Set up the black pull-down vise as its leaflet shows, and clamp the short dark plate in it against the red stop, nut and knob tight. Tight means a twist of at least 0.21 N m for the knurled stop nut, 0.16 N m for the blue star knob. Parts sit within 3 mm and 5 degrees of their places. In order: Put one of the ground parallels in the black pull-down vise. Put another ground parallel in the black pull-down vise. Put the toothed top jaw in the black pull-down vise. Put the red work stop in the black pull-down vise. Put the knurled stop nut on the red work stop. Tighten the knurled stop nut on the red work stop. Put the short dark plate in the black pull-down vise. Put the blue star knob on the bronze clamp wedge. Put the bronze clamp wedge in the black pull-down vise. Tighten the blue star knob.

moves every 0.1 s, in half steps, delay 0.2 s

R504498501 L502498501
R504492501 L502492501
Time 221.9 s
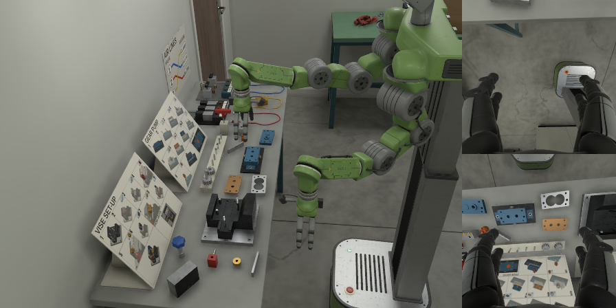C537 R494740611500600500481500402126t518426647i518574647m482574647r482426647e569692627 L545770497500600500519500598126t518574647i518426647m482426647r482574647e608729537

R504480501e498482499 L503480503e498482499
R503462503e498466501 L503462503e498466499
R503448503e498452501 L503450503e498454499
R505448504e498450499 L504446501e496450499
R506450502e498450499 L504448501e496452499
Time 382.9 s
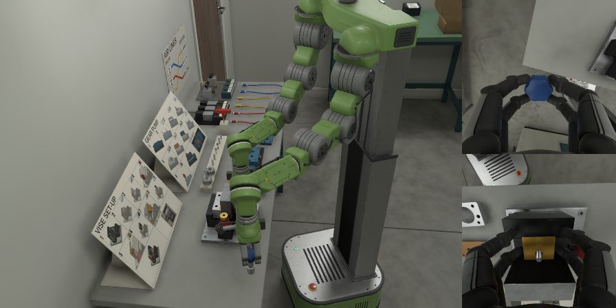C537 R492776541500600500487500401057t519462646i518535646m482534646r482466646e534718606 L498751454500600500488500599027t519521645i518478645m482480645r482520645e548697513

R511418514r500484503 L499496537i501542474m501540478r501462479
R521410529m500522504r500478504 L496496555i501542474m501540478r501462479
R522424552 L495496565i501542474m501540478r501462479
R512458581 L494496569i501542474m501540478r501462479
R492486598 L494496569i501542474m501540478r501462479
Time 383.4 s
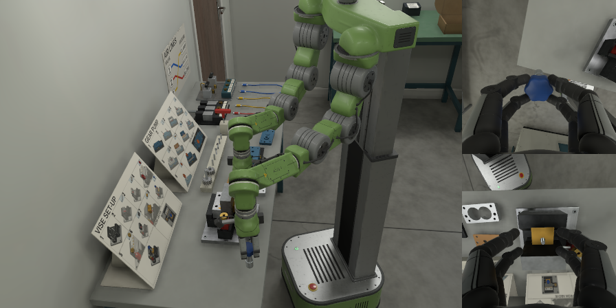C537 R494758546499600500487500401063t519460647i518539647m482539647r482461647e536715610 L497751464500600500488500599027t519521645i518478645m482480645r482520645e549699520

R466500600 L492498569i501542474m501540478r501462479
R447500595 L493500567i501542474m501540478r501462479
R438500590 L493500565i501542474m501540478r501462479
R436498589 L493498565i501542474m501540478r501462479e509510532
R434498589 L495498567i501542474m501540478r501462479
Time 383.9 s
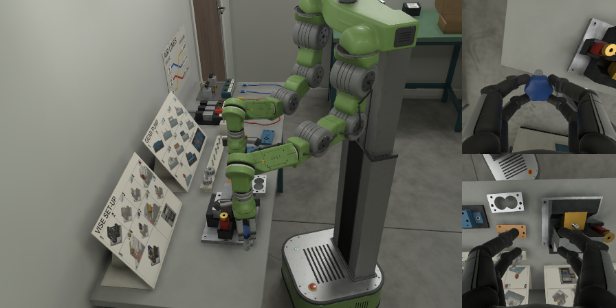C537 R485756570500600500487500401064t519460647i518540647m482540647r482460647e535718624 L494751481500600500488500599027t519521645i518478645m482480645r482520645e553701531

R435500587 L495498567i501542474m501540478r501462479
R436504583 L494498569i501542474m501540478r501462479
R439510578499500502500e483498514 L494498569i501542474m501540478r501462479e507512527
R443520573e487496515 L495498567i501542474m501540478r501462479e505518526
R453532561e492496514 L493500565i501542474m501540478r501462479e505518525
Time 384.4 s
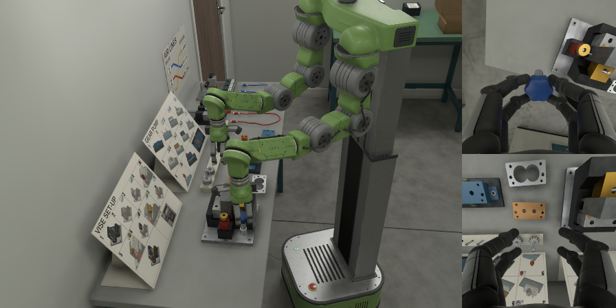C537 R468757591500600500487500401064t519460647i518540647m482540647r482460647e529717632 L492751498500600500488500599027t519521645i518478645m482480645r482520645e556704539

R466546544e492500512 L493498567i501542474m501540478r501462479e505510525
R481552528e498506508 L495500567i501542474m501540478r501462479e505510525
R494542513e501504504 L495498567i501542474m501540478r501462479e504512522
R501526504 L495498565t499470484i501542474m501540478r501462479e502508521
L495498565i501542474m501540478r501462479e503504520
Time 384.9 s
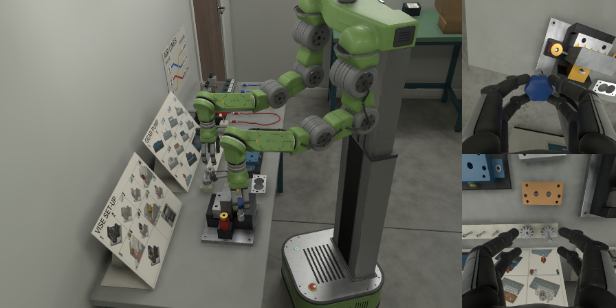C537 R459768601500600500487500401064t519460647i518540647m482540647r482460647e527717636 L490751515500600500488500599027t519521645i518478645m482480645r482520645e558708546

R502502501 L493498565i501542474m501540478r501462479e501506519
L493498567i501542474m501540478r501462479e501508519
L495498567i501542474m501540478r501462479
L493498567i501542474m501540478r501462479
L495498559i501542474m501540478r501462479
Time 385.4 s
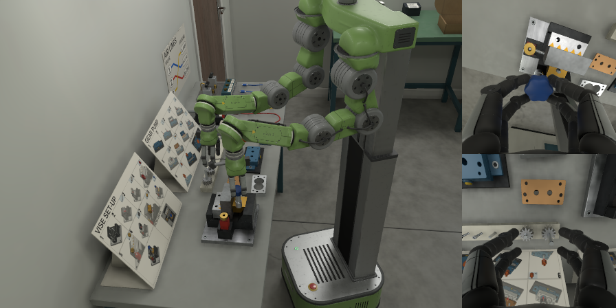C537 R459770601500600500487500401064t519460647i518540647m482540647r482460647e528718636 L487751532500600500488500599027t519521645i518478645m482480645r482520645e559709552

L496498547i501542474m501540478r501462479
L500498529i501542474m501540478r501462479
Li501542474m501540478r501462479
L501498502i501542474m501540478r501462479
L502498501i501542474m501540478r501462479
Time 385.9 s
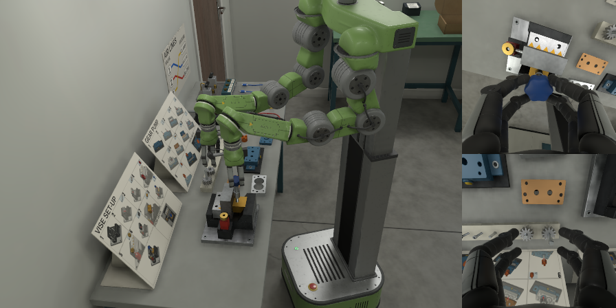C537 R459770601500600500487500401064t519460647i518540647m482540647r482460647e528718636 L486751542500600500488500599027t519521645i518478645m482480645r482520645e560708555

Li501542474m501540478r501462479
Li501542474m501540478r501462479
Li501542474m501540478r501462479
L501496502i501542474m501540478r501462479
Li501542474m501540478r501462479
Li501542474m501540478r501462479
L503498503i501542474m501540478r501462479
Li501542474m501540478r501462479
hold
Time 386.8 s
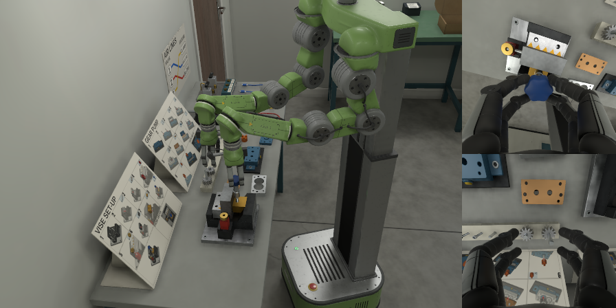C537 R459770601500600500487500401064t519460647i518540647m482540647r482460647e528718636 L486751542500600500488500599027t519521645i518478645m482480645r482520645e560708555

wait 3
L500502500
L500506500
L500506500
L502504501
L502504501
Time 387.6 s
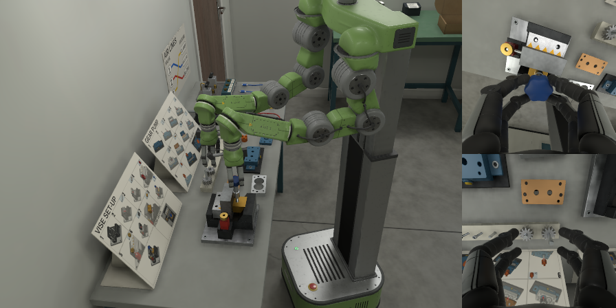C537 R459770601500600500487500401064t519460647i518540647m482540647r482460647e528718636 L486752542500600500488500599027t519521645i518478645m482480645r482520645e559709555

L504504501
L503504503
L501504502
Re498498499 L502506501e496514501
L502506501e500512500
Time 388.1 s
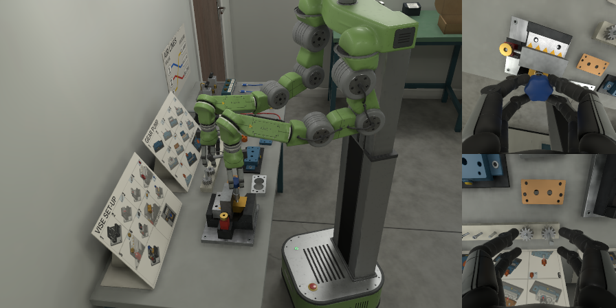C537 R459770601500600500487500401064t519460647i518540647m482540647r482460647e528718636 L486754542500600500488500599027t519521645i518478645m482480645r482520645e560709555

L502506501e500508500
L502504501498500501500
L502506501
L502504501
Lt500471485i500541476m500541475r500460476
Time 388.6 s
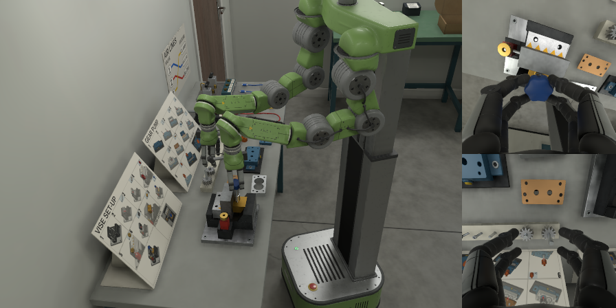C537 R459770601500600500487500401064t519460647i518540647m482540647r482460647e528718636 L486756542500600500488500599027t519521645i518478645m482480645r482520645e560712555

L500502500500500500500
hold
R502500501
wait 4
L500502500500546500500t499475489i500536482m500535482r500466482
L500502500500592500500t499479491i500532485m500531485r500470485
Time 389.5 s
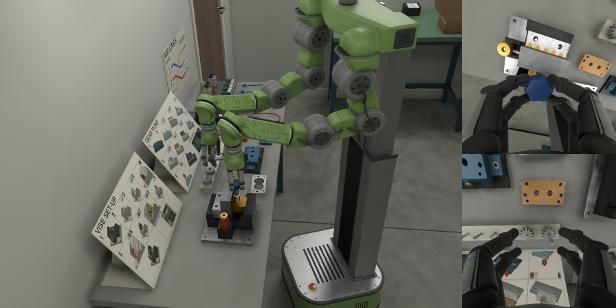C537 R459770601499600500487500401064t519460647i518540647m482540647r482460647e528718636 L486756542500600500488500599026t519521645i518478645m482480645r482520645e560712555

L500502500500614500500t499481493i500529488m500528488r500473488
L500502500500616500500t499483493i500526489m500525489r500475489e496508499
L499502502500616500500t499484494i500524490m500524490r500477490
L499502502500618500500t499484494i501523491m501522491r501478491e496504499
L501502502500618500500t499485495m501521492r501479492e496502499
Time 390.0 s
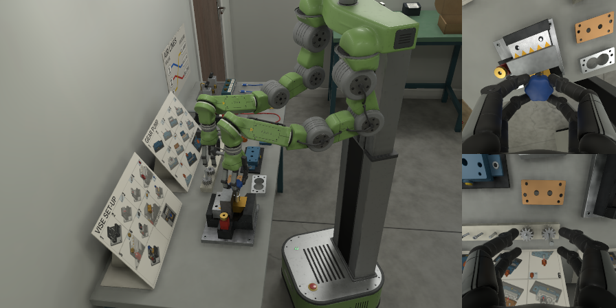C537 R459770601499600500487500401064t519460647i518540647m482540647r482460647e528718636 L486756542500600500564500577027t519521645i518478645m482480645r482520645e559715555

L501502502498616499500i501521492m501520492r501479492e498500499
L501502502498616499500t499486495i501521492m501520492r501480492
L501502502500616500500i501521492r501480492e496504499
Re498500499 L501502502500618500500m501519493r501480493e500496500
L503502503500618500500i501520493m501519493r501480493
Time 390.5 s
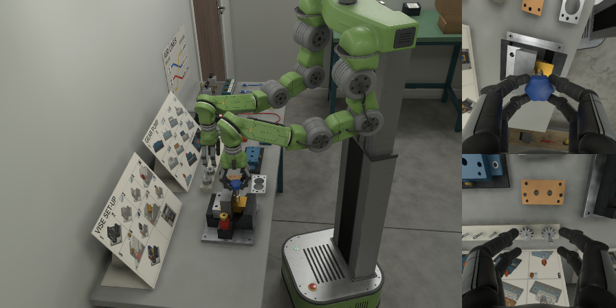C537 R459770601500600500487500401064t519460647i518540647m482540647r482460647e528717636 L486756542500600500599500484028t519522646i518478645m482480645r482521645e559715555

Re498504499 L504502501500616500500i501520493m501519493r501480493e498502499
L504502501500616500500i501520493m501519493r501480493e496502499
L504502501498616499500i501520493m501519493r501481493e498500499
L504502501498616499500e496502499
L504502501500616500500e496502499
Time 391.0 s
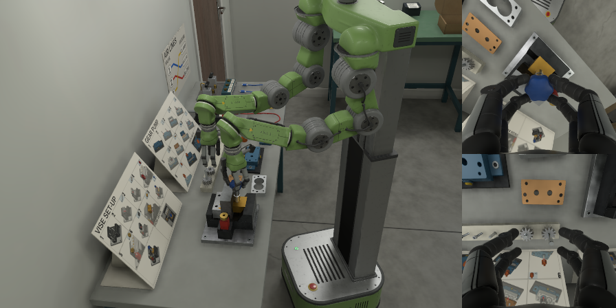C537 R459770601500600500487500401064t519460647i518540647m482540647r482460647e528718636 L486756542500600500546500411028t519522646i518478646m482479646r482521645e559715555

L504502501500616500500e496504499
L504502501500616500500e498502499
L504502499500616500500e498500499
L502502499500616500500e498502499
L502502499498616499500e496504499
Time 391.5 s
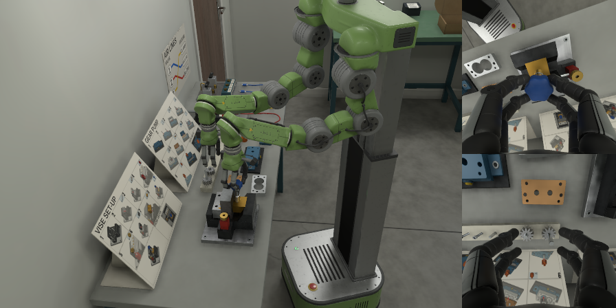C537 R459770601500600500487500401064t519460647i518540647m482540647r482460647e528718636 L486756542500600500447500415028t519522646i518478646m482479645r482521645e559715555

L502502499498616499500i501520492m501519493r501481493e496504499
L502502499500616500500
L502502499500616500500
L502502499500608500500i501520492m501519493r501481493
L502502499500570500500i501520492m501519493r501481493
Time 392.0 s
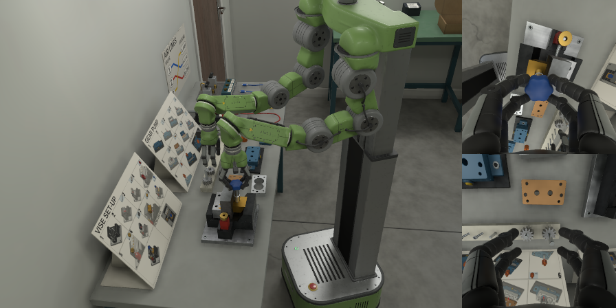C537 R459770601499600500487500401064t519460647i518540647m482540647r482460647e528718636 L486756542500600500400500502028t519522646i518478646m482479646r482521645e559716555

Li501520492m501519493r501481493
Li501520492m501519493r501481493
Li501520493m501519493r501481493
L501504498t499490496i501515495m501514495r501485495
Lt500496499i500505499m500505499r500495499
Lt500501500i500499500m500499500r500501500
Lt500501500i500499500r500501500
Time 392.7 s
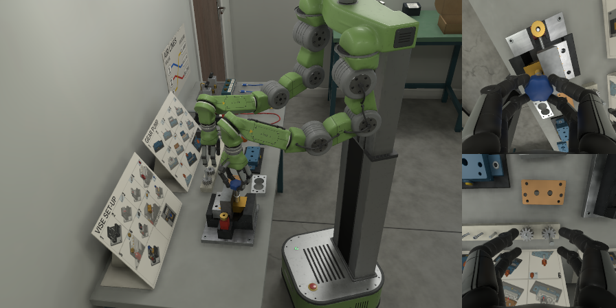C537 R459770601499600500487499401064t519460647i518540647m482540647r482460647e528718636 L486756542499600500414500551028t519522646i518478645m482479646r482521645e558719555

L502504499501498498500t500502500i500499500m500499500r500502500
L502502501501496498500t500502500i500498500m500499500r500502500
L502502501500486500500t500505500i500495500m500495500r500505500
L502500501499448502500t499506500i500494500m500493500r500506500
L502498501499406502500t499504501i500496501m500493501r500506501
L504496501500384500500m500497501r500503501
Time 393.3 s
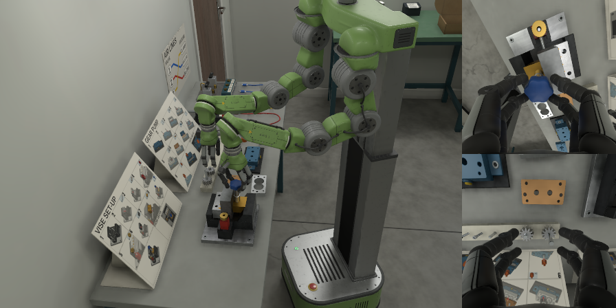C537 R459770601500600500487500401064t519460647i518540647m482540647r482460647e528718636 L486757542500600500412500548036t519526646i518474646m482475646r482525646e558718555

L504496501500380500500
L502498501500380500500
L502498501500380500500e500484500
L502498501500380500500e496496499
L502498501498378499500
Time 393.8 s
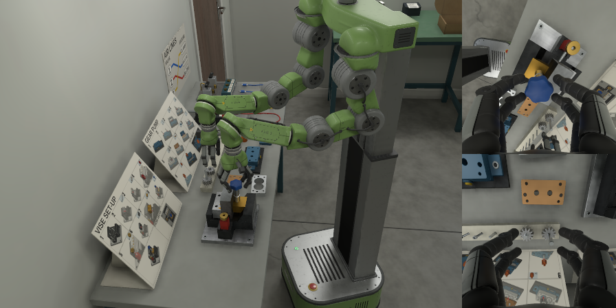C537 R459770601500600500487500401064t519460647i518540647m482540647r482460647e528718636 L486757542500600500410500456044t518530647i518470647m482469647r482530647e560713555

L501498502500378500500e499496502
Re498500499 L501498502500380500500e496504499
L504498501500380500500e498506499
L502498501500378500500e500496500
L502498501500378500500e500498500
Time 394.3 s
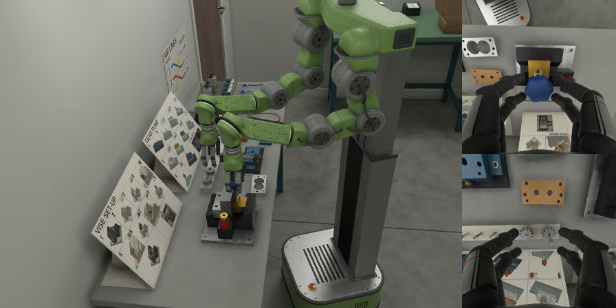C537 R459770601500600500487500401064t519460647i518540647m482540647r482460647e528719636 L486757542500600500497500400044t518530647i518470647m482469647r482530647e560712555

L502498501500380500500e498500499
L502498501500380500500e498502499
L502498501500378500500e498502499
L502498501500378500500e500500500
L501498502500378500500e500498500
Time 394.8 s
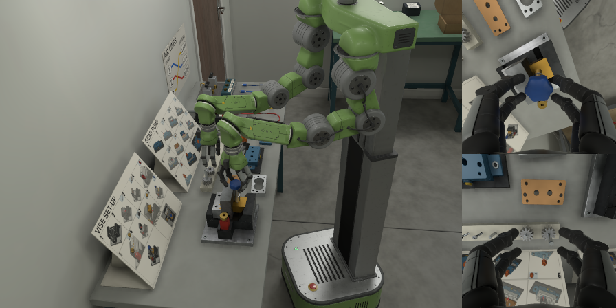C537 R459770601500600500487500401064t519460647i518540647m482540647r482460647e528718636 L486756542500600500587500450044t518530647i518470647m482469647r482530647e560711555

L501498502500378500500e500500500
L504498501500380500500e500504500
L502498501498380501500e500500500
L502498501498378499500e500500500
L502498501500378500500e498502499
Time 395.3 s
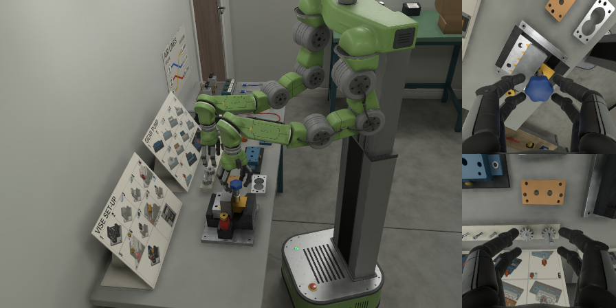C537 R459770601500600500487500401064t519460647i518540647m482540647r482460647e528718636 L486756542500600500578500562044t518530647i518470647m482469647r482530647e560711555

L502498501499388502500e500502500
L502498501499428502500
L503498503500470500500
hold
hold
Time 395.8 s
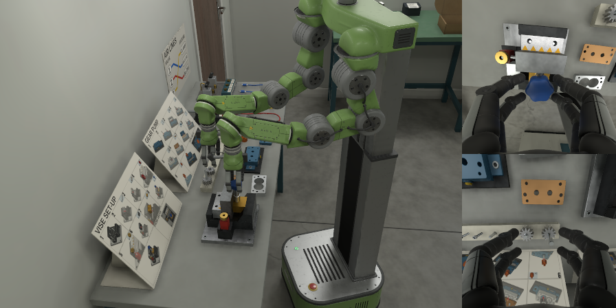C537 R459770601500600500487500401064t519460647i518540647m482540647r482460647e528718636 L486756542500600500505500600044t518530647i518470647m482469647r482530647e560711555

L502498501500502500500t500497500i500503500m500503500r500497500
L502498501500504500500t500491500i500509500m500509500r500492500
L502498501500504500500t500494500i500506500m500506500r500494500
L502498501500512500500t500495498i500508498m500508498r500492498
L502498501500552500500t500490496i500514495m500514495r500486495
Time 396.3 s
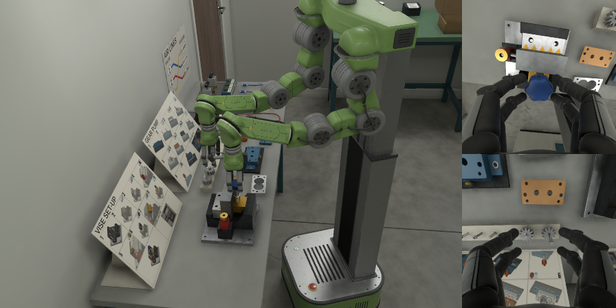C537 R459770601500600500487500401064t519460647i518540647m482540647r482460647e528718636 L486756542500600500503500600037t518526647i518473647m482472647r482527647e560711555

L502498501500594500500t500489496i500516495m500516495r500484495
L502498501500618500500t500489497i500516495m500515495
L502498501500622500500t500488496i500517494m500516494r500483494
L502498501500624500500t500487495i500519493m500518493r500481493e496508499
L502498501500622500500t500486495i500520493m500519493r500480493
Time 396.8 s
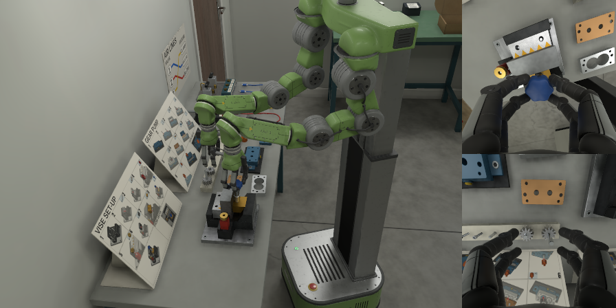C537 R459770601500600500487500401064t519460647i518540647m482540647r482460647e528718636 L486756542500600500565500576028t519522646i518478646m482479646r482522646e559714555

L502498501500622500500e496502499
L502498501500622500500e496498499
L502498501500624500500e496496499
L504498501501624498500e496498499
L504498501501622498500e494500498
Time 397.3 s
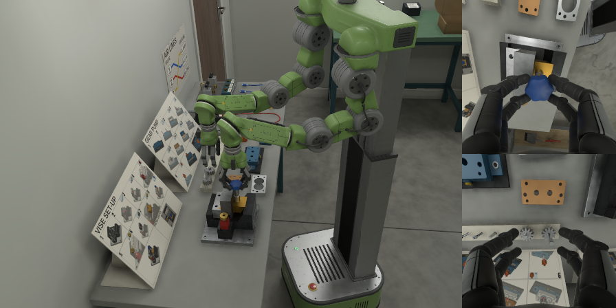C537 R459770601500600500487500401064t519460647i518540647m482540647r482460647e528718636 L486756542500600500599500488028t519522646i518478646m482479645r482522645e559715555

L502498501500622500500e496500499
L504498501500622500500e496500499
L504498501500622500500e496498499
L502498501500624500500t499487495i501521492e496498499
L502498501500624500500e496500499
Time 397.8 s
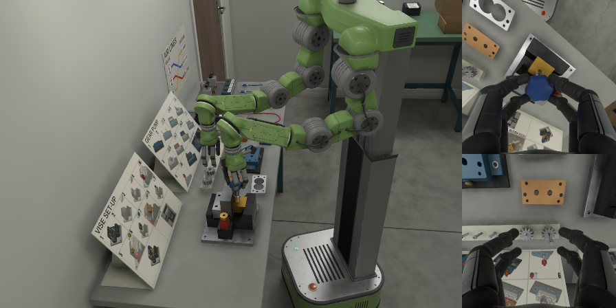C537 R459770601500600500487500401064t519460647i518540647m482540647r482460647e528718636 L486756542500600500535500406027t519521646i518478646m482479645r482521645e559715555

L504498501500622500500e496500499
L502498501500622500500e496500499
L502498501500622500500e496498499
L502498501500624500500e496498499
L502498501500622500500e496498499
